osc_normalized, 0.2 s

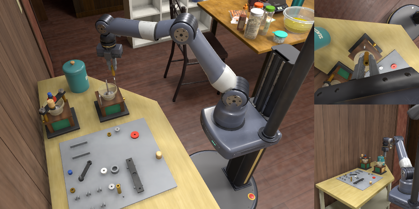R 536 -343 242, 0 0 -100, -90 43 0, 14. Base. Camera 645 656 977, -22 -67 -71, -95 33 -1

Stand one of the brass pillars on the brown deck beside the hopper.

[-0.023, -0.096, -0.014, -0.001, 0.002, -0.045, 1.00, 0.000, 0.000, 0.000]
